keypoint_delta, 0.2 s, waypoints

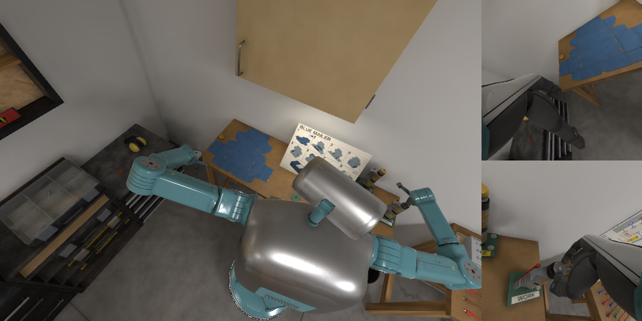R 870 970 422, 0 100 0, 95 0 31, 12, tips 16 28 106, 17 65 108, 7 45 63. L -185 957 607, -1 98 -17, -5 -17 -98, 96, tips 15 12 123, 21 -106 124, 4 -106 125. Base. Camera 1149, 3 82 57, 100 -4 0

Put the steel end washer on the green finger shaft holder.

R500503500512500504488500496t500504498i501493497m500500500 B500500500
